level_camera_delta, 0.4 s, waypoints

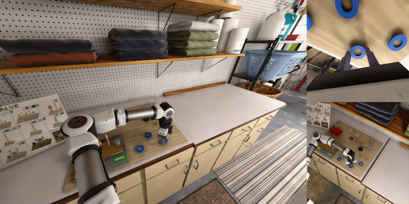R 65 525 429, 0 100 0, 37 0 93, 45. Base. Camera 556, 0 51 86, 100 0 0

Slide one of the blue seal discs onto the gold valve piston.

R471455493500500500486 B500500500
